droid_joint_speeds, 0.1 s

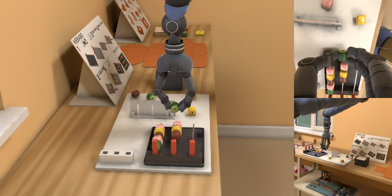R joints 109 13 -112 117 -67 9 -6, 597 69 100, 0 0 -100, -95 -31 0, 22, tips 0 -23 176, 15 20 178, -15 21 178. Torso joints 712. Base. Camera 147 1182 651, 41 -82 -40, -90 -43 -4

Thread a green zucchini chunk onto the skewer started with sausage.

[-0.13, -0.13, -0.06, -0.02, 0.00, -0.18, 0.15, 0.95, 0.000, 0.000, 0.000, 0.000, 0.000, 0.000, 0.000, 0.000, 0.000, 0.001, 0.000, 0.000, 0.00]
